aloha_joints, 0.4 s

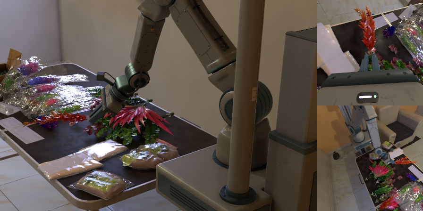R joints -18 36 -10 121 119 32 10, 590 170 87, 50 47 -73, 84 -45 29, 9. Torso joints 422. Camera -850 973 793, 74 -56 -37, -60 -80 1
[-0.306, 0.633, -0.181, 2.118, 2.081, 0.552, 0.174, 0.08, 0.422]

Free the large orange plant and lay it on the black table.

[-0.355, 0.768, -0.208, 2.105, 2.265, 0.632, 0.027, 0.00, 0.422]
